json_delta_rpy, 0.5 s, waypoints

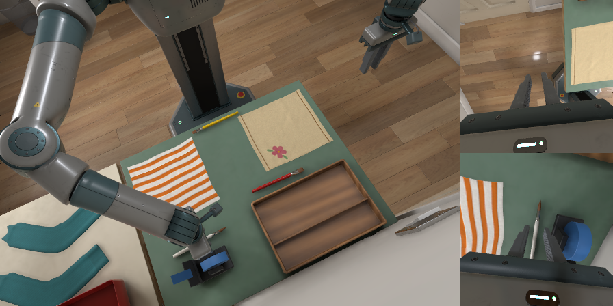R 690 -244 819, 0 0 -100, 100 5 0, 36. L 460 442 958, 0 0 -100, 0 -100 0, 26. Base. Camera 841 -117 1702, -39 6 -92, 41 91 -11

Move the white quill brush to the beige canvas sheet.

{"right": {"position": {"x": 0.0, "y": -0.6, "z": -24.2}, "rotation": {"roll": 0.0, "pitch": -0.2, "yaw": 0.0}}, "left": {"position": {"x": -0.3, "y": -0.1, "z": 0.1}, "rotation": {"roll": 0.1, "pitch": -0.1, "yaw": 0.0}}, "base": {"forward": 0.2, "left": 0.0, "turn_left": 0.0}}
